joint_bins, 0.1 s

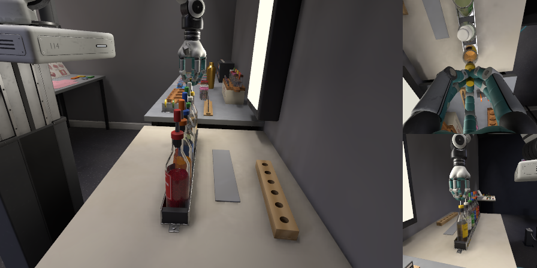R joints -40 28 116 0 35 -89, 424 303 263, 1 0 -100, -62 79 0, 10, tips 0 -12 146, 12 -4 146, 8 11 146, -7 10 146, -12 -4 146. Torso joints 861. Base. Camera 625 -525 401, -17 91 -39, 98 20 4

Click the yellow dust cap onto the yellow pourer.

128 129 128 128 127 128 0 128 128 128 128 128 128 128 128 128 128 128 128 128 128 128 128 128 128 128
